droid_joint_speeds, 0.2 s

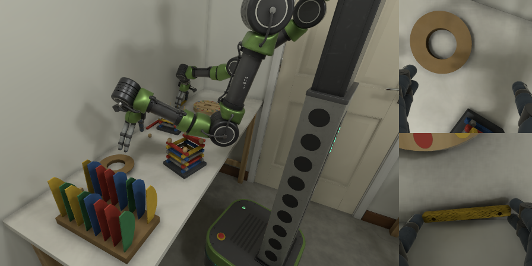R joints -10 40 41 -41 -71 -84, 735 -176 806, 16 5 -99, -29 96 0, 117, tips 0 -67 145, 12 68 147, -12 66 147. L joints 38 6 110 46 -111 91, 464 420 903, 17 6 -98, 40 -91 2, 126, tips 0 75 145, 12 -74 146, -12 -74 147. Torso joints 635. Base. Camera -204 877 1381, 52 -70 -50, -78 -62 5

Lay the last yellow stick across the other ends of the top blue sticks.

[-0.17, -0.19, 0.85, 0.07, -0.64, -0.29, 0.19, 0.000, 0.000, 0.000, 0.000, 0.000, 0.000, 0.000, 0.000, 0.000, 0.00, 0.00, 0.00, 0.00, 0.00, 0.00, 0.00, 0.000, 0.000, 0.000, 0.000, 0.000, 0.000, 0.000, 0.000, 0.000, 0.000, 0.000, 0.000, 0.00]
